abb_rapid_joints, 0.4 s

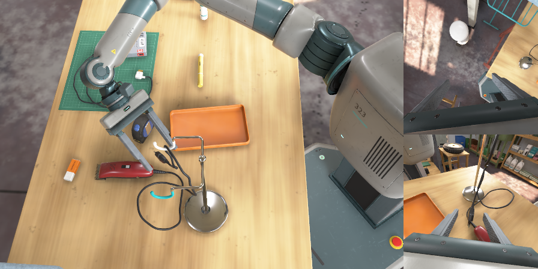R joints 112 64 -120 97 -31 70 92, 535 -288 799, -17 74 -65, 97 23 0, 75. L joints 151 34 -134 70 -45 106 -157, 573 355 1131, 0 0 -100, 0 -100 0, 128. Torso joints 449. Base. Camera 674 190 1746, -24 -43 -87, -85 53 -3
T_ROB_R: MoveAbsJ [112.2,64.3,-120.1,97.1,-31.3,70.4,92.1], vmax, fine, tool0;
T_ROB_R: g_MoveTo 75.3;
T_ROB_L: MoveAbsJ [151.4,33.7,-133.8,70.0,-45.1,105.6,-157.1], vmax, fine, tool0;
T_ROB_L: g_MoveTo 128.0;
Set_torso [449.5];
Set_base [0.0,0.0,0.0];

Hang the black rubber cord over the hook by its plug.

T_ROB_R: MoveAbsJ [118.6,66.1,-121.0,88.2,-31.5,83.3,90.5], vmax, fine, tool0;
T_ROB_L: MoveAbsJ [151.4,33.6,-133.8,69.8,-45.1,105.7,-157.2], vmax, fine, tool0;
Set_torso [448.4];
Set_base [-0.1,0.1,0.0];
